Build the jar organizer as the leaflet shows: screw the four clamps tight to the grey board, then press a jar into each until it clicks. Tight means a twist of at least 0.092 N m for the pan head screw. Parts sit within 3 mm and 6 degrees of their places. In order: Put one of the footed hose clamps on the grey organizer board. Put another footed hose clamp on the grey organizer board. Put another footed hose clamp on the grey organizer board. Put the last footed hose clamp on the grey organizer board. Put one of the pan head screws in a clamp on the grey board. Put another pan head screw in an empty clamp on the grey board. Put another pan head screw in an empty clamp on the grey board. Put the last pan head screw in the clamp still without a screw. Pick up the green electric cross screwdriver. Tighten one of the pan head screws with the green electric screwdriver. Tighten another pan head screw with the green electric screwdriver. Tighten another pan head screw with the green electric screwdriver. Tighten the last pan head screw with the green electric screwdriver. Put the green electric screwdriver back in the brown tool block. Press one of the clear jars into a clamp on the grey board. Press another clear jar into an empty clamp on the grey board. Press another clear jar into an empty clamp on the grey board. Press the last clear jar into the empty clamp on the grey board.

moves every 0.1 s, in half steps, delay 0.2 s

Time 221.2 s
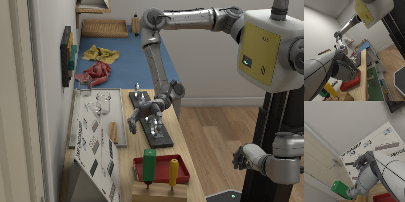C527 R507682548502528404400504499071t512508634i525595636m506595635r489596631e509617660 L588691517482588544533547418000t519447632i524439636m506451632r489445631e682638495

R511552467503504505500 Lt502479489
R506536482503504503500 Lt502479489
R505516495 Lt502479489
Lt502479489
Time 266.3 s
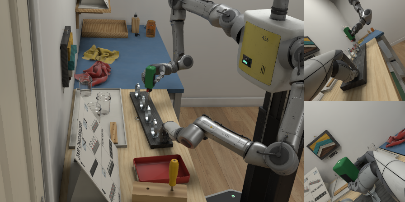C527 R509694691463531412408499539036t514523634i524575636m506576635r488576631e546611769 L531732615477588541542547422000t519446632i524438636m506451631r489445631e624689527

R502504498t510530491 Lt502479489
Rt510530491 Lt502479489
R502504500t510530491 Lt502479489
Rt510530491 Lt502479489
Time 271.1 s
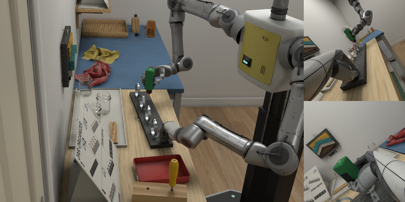C527 R510696691464531412407499537036t514525633i525577636m506578636r488579632e545613769 L531732615477588541542547422000t519446632i524438636m506451631r489445631e624689527

Rt511527492 Lt502479489
Rt511527493i498480494 Lt502479489
R502500500t511527493 Lt502479489
R502498500500502498500t512527493 Lt502479489
R500498500500496500500t512527493 Lt502479489
R500498502500490500500t512528493 Lt502479489
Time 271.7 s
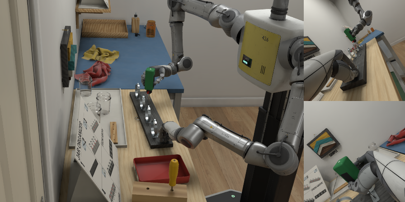C527 R509696691465531411407500537036t514525633i526576636m506577636r488579631e545613769 L531732615477588541542547422000t519446632i524438636m506451631r489445631e624689527

R500496502500488500500t512528493 Lt502479489
R500496500500490500500t512528492m500488496 Lt502479489
R502492500500494500500t512529492m500489496 Lt502479489
R502490500t512530491 Lt502479489
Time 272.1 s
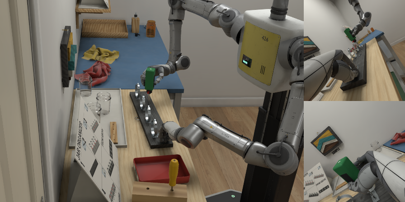C527 R509696691474531408404500527036t514523634i525575636m506576636r488577631e546610769 L531732615477588541542547422000t519446632i524438636m506451631r489445631e624689527

R502486500t512530491r501496499 L504508499t502479489
R502482500t512530491 Lt502479489
R504480499t512530491 Lt502479489
R502478500500502502500t512530491 Lt502479489
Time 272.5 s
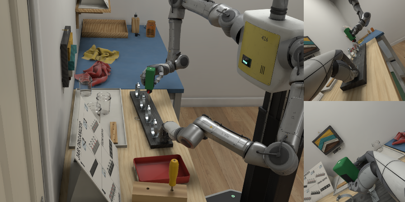C527 R509695691475531408404500527036t514523634i525575636m506576636r488577631e547609770 L531732615477588541542547422000t519446632i524438636m506451631r489445631e624689527

R502478508500506502500t512530491 Lt502479489
R498480519500510500500t513530491 Lt502479489
R496480540500516500500t513530491i498481494 Lt502479489
R493476561498524502500t513530491 Lt502479489
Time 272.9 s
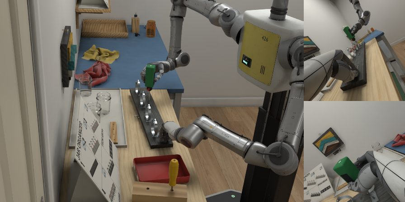C527 R509691694470531410405500531036t514523634i525575636m506576636r488577631e549606771 L531731615477588541542547422000t519446632i524438636m506451631r489445631e624689527

R489476584498532502500t513530491 Lt502479489
R486480595500536502500t513530491 Lt502480489
R485486593501536504500t513531491r500498500 Lt502480489
R490496578500532502500t513532491i498482494m500490497r500498500 Lt502480489
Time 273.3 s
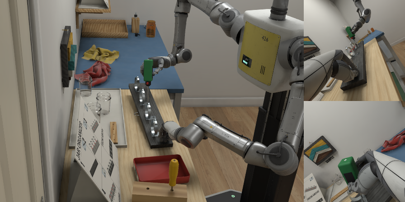C527 R506688709455530416412500548037t514522634i525575635m506576635r489574630e556600774 L531731615477588541542547422000t519445632i524438636m506450632r489445631e624689527

R493504553500524500500t513532491 Lt502480489
R496510529500516500500t513532491 Lt502480489
R501514512t513532491 Lt502480489
R503516503t513532491 Lt502480489
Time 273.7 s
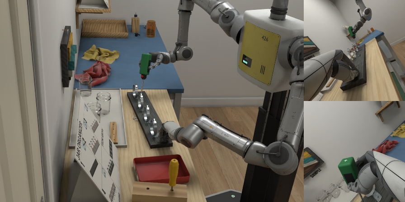C527 R503688722441530425422500562037t514522634i524575635m506576635r489574630e558600775 L531732615477588541542547422000t519445632i524438636m506450632r489445631e624689527

Rt513532491 Lt502480489
Rt513532491 Lt502479489
Rt514532491 Lt502479489
Rt514532491 Lt502480489
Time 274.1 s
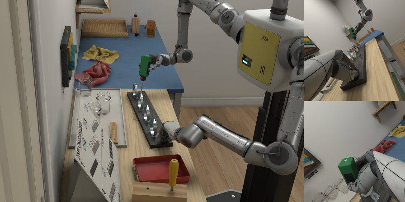C527 R503691722440530426422500563037t514522634i524575635m506576635r488574630e556602775 L531732615477588541542547422000t519445632i524438636m506450632r489445631e624689527

Rt514532491 Lt502479489
R500494500506500499500t514532491 Lt502479489
R500492500513502495500t514532491 Lt502479489
R498488498523504493500t514532491 Lt502479489
R496486499528504490500t514532491 Lt502479489
R496484499530504489500t514532491r500498500 Lt502479489
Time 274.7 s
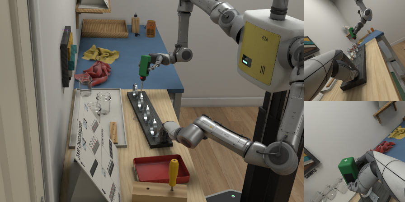C527 R502690723440536429423497564037t514522634i524575635m506576635r488574630e558599775 L531732615477588541542547422000t519445632i524438636m506450632r489445631e624689527

R498484498528504490500t514532491 Lt502479489
R498488498523502491500t514532491 Lt502479489
R500492500515502495500t514532491 Lt502479489
Rt514532491 Lt502479489
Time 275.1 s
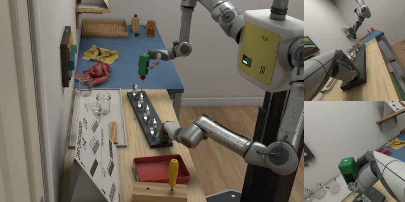C527 R501689723442555440424490564037t514522634i524575635m506576635r488574631e563593776 L531732615477588541542547422000t519445632i524438636m506450632r489445631e624689527

Rt514532491r500497500 Lt502479489
Rt514532491 Lt502479489
Rt514532491 Lt502479489
Rt514532491 Lt502479489
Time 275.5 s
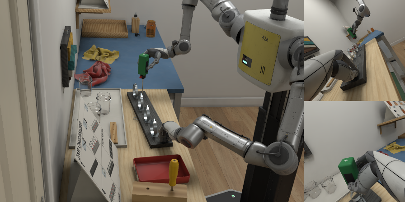C527 R501688723442559443424488564037t514522634i524575635m506576635r488573631e564592776 L531732615477588541542547422000t519445632i524438636m506450632r489445631e624689527

R498500498t514532491r501497499 Lt502479489
R494504499502498500500t514532491 Lt502479489
R496504499t514532491 Lt502479489
R502504500t514532491 Lt502479489
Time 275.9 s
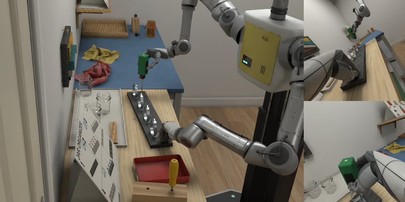C527 R500689723443559443424488564037t514522634i524575635m506576635r489573631e563593776 L531732615477588541542547422000t519445632i524438636m506450632r489445631e624689527

R504502499t514532490m500491497 Lt502479489
R504502499t514532490 Lt502479489
Rt514532491 Lt502479489
R503500497t514532491 Lt502479489
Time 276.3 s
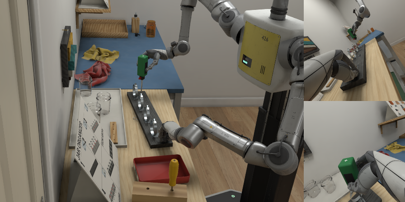C527 R500691723443559443424488564037t514522634i524575635m506576635r489573631e562594776 L531732615477588541542547422000t519445632i524438636m506450632r489445631e624689527

R502500498t514532491 Lt502479489
R502500500t514532490 Lt502479489
Rt514532490 Lt502479489
Rt515532490r500497499 Lt502479489
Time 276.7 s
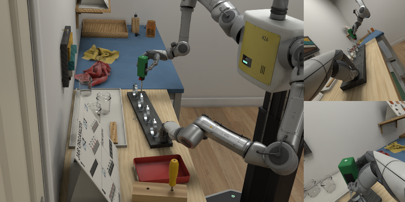C527 R500691723443559443424488564037t514522634i524575635m506576635r489573631e562594776 L531732615477588541542547422000t519445632i524438636m506450632r489445631e624689527

Rt515532491 Lt502479489
Rt515532491 Lt502479489
Rt515532491 Lt502479489
R504500499t515532491 Lt502479489
R504502499t515532491 Lt502479489
R502502498t515532490 Lt502479489
R502500498t515532490 Lt502479489
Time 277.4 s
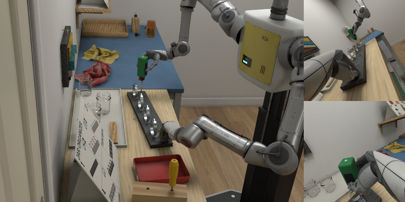C527 R500692723443559443424488564037t514522634i524575635m506576635r489573630e561595776 L531732615477588541542547422000t519445632i524438636m506450632r489445631e624689527

Rt515532491 Lt502479489
R502502500t515532491 Lt502479489
Rt515532491i498482495 Lt502479489
Rt515532491 Lt502479489
Rt515532491 Lt502480489
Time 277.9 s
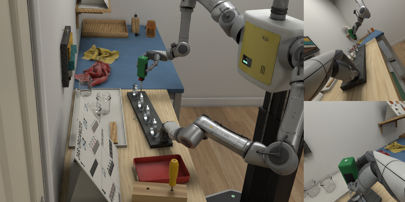C527 R500692723443559443424487564037t514522634i524575635m506576635r489574630e561595776 L531732615477588541542547422000t519445632i524438636m506450632r489445631e624689527

Rt515532491 Lt502480489
Rt515532491 Lt502479489
R504504499t515532491 Lt502480489
Rt515532491 Lt502480489
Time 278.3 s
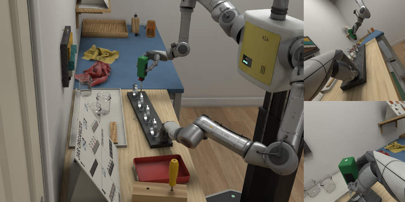C527 R500692723443559443424487564037t514522634i524575635m506576635r489574630e561595776 L531732615477588541542547422000t519445632i524438636m506450632r489445631e624689527

Rt515532491 Lt502480489
R502504498t515532491 Lt502480489
Rt515532491 Lt502480489
Rt515532491 Lt502480489
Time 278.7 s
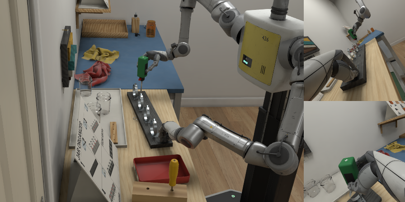C527 R500692723443559443424487564037t514522634i524575635m506576635r489574630e561595775 L531732615477588541542547422000t519445632i524438636m506450632r489445631e624689527

Rt515532491 Lt502480489
R502504500t515532491 Lt502480489
Rt515532491 Lt502480489
R502504498t515532491 Lt502480489
